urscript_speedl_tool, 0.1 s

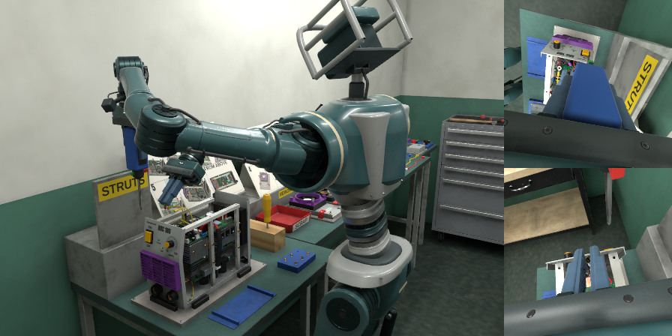R -237 377 1089, -45 64 -62, -81 0 59, 8. L -297 244 1070, 0 100 0, -81 0 59, 42. Base. Camera 1480, 0 26 97, 100 2 0

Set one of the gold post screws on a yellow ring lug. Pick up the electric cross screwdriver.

speedl(in_tool([-0.016, -0.002, 0.009, 0.00, 0.00, 0.00]), a=5) # right
rq_move(255) # right
speedl(in_tool([0.000, 0.000, 0.000, 0.00, 0.00, 0.00]), a=5) # left
rq_move(181) # left
set_base([0.000, 0.000, 0.00])
